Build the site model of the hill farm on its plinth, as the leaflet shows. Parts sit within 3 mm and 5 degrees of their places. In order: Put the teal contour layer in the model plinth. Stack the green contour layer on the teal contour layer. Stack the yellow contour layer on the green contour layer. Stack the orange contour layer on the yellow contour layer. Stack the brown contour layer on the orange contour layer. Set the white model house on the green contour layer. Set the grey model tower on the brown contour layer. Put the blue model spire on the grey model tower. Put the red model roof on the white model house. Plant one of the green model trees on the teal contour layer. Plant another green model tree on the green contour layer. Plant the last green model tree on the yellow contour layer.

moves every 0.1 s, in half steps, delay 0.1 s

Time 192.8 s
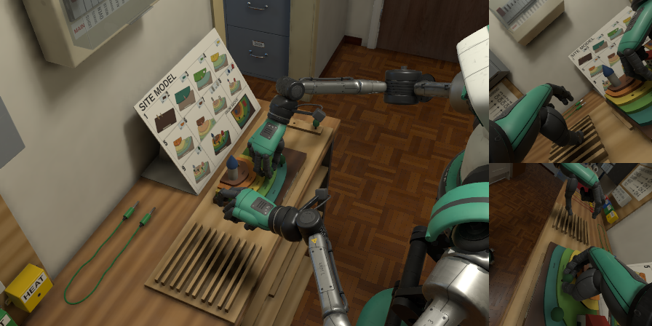C545 R508724470500600498435499424014t515530624i524559626m506560625r490541561l478540555e600693513 L489713424453581534566558453066t515493624i524413626m506413625r490459566l478461560e539679312

R500500500t500502499m500499500
R500502500t500501500i500499500m500499500
Rt500499500i500501500m500501500
R502496500t500498500i500502500m500502500
R502468502t500498500i500503500m500503500
R506442508t500497500i500504500m500503500
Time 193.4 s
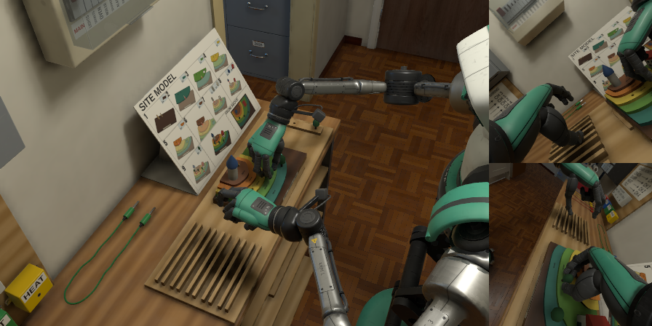C545 R508724469500600498435499424016t515529625i524560626m506561625r490541561l478540555e600693513 L489713424453581534566558453066t515493624i524413626m506413625r490459566l478461560e539679312

R522446533500504500500t500492500i500511500m500508500r500500502l500500502
R543468562500510500500i500511500m500509500l500499503e548482539
R556488583500512500500t500495500r500499503
R559502591500512500500r500500502l501499502
R561508591500512498500r500500502
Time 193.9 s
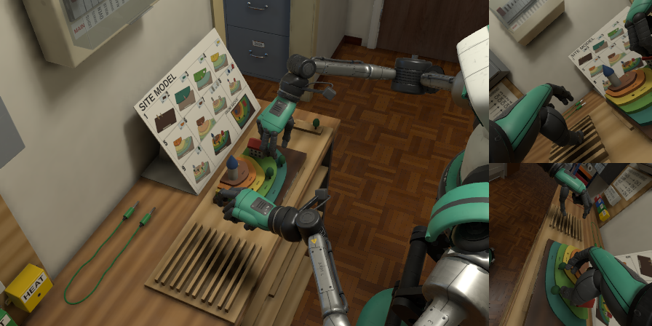C545 R516714481499600499431498428035t515521624i524572626m506571625r490541563l478539558e609689521 L489713424452581534566558453066t515493624i524413626m506413625r490459566l478461560e539679312

R559508589502512498500r500500502l501500501
R559508589502512498500l500500501
R559508589502510500500
R559510591500512500500
R559510589500512500500
